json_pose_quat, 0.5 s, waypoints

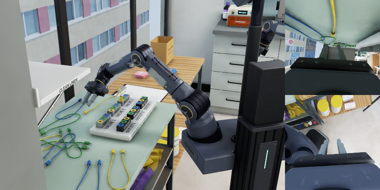R 332 -238 212, 26 26 -93, 71 -71 0, 30. L 398 658 57, -56 63 -54, -75 -66 0, 28. Base. Camera -1197 779 788, 89 -23 -40, -26 -97 -1
{"right": {"position": [0.332, -0.238, 0.212], "rotation": [0.073, -0.907, -0.375, -0.175], "gripper": 0.030}, "left": {"position": [0.398, 0.658, 0.057], "rotation": [0.196, -0.800, 0.361, 0.437], "gripper": 0.028}, "base": [0.000, 0.000, 0.000]}

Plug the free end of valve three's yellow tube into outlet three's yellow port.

{"left": {"position": [0.400, 0.658, 0.014], "rotation": [0.191, -0.808, 0.347, 0.436]}, "base": [0.000, 0.000, -0.001]}
